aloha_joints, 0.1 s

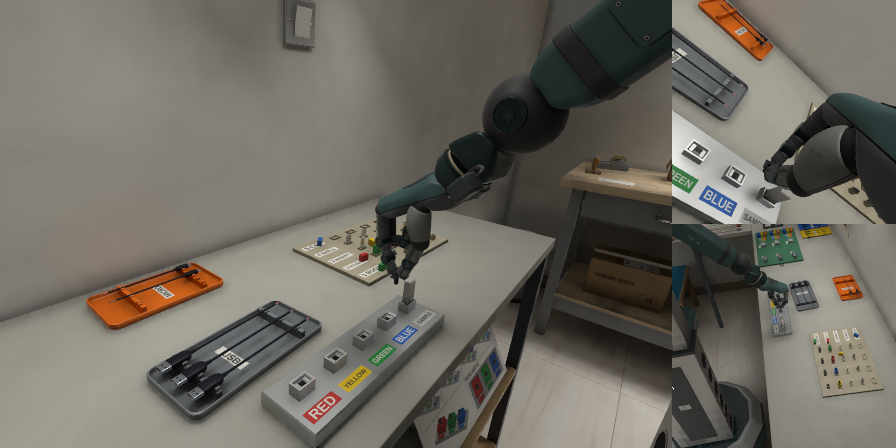R joints 97 6 129 8 0, 23 -461 103, 0 0 -100, -11 -99 0, 0, tips 15 39 124, 16 56 125, 7 44 66. Torso joints 517. Base. Camera 437 -252 328, -74 -57 -35, -62 78 5
[1.685, 0.099, 2.253, 0.145, -0.004, 0.00, 0.015, 0.039, 0.124, 0.016, 0.056, 0.125, 0.007, 0.044, 0.066, 0.517, 0.000, 0.000, 0.000]

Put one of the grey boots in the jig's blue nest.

[1.687, 0.099, 2.252, 0.145, -0.004, 0.00, 0.016, 0.044, 0.123, 0.017, 0.052, 0.124, 0.007, 0.044, 0.067, 0.517, 0.014, 0.000, 0.003]
